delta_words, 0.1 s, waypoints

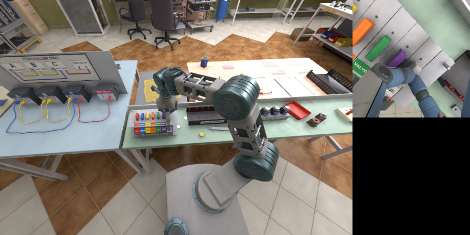R -48 570 459, 0 99 12, 100 -1 7, 0, tips 0 -6 156, 111 0 148, 0 7 156, -109 0 149. Base. Camera 739, 0 80 59, 100 0 0

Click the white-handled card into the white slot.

R right 2 down 2 tipnear 1t500528479i492500504m500459463r508500504 B500500500
